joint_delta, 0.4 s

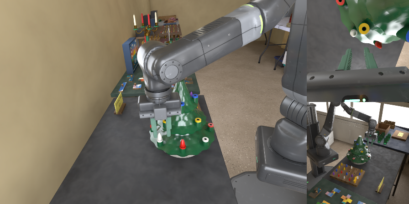R joints -42 30 78 0 72 106, 474 286 139, 0 0 -100, -90 -44 0, 28. Torso joints 301. Base. Camera 300 649 478, 40 -77 -50, -90 -42 -9

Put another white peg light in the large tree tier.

R600540425502534300500 B500500500
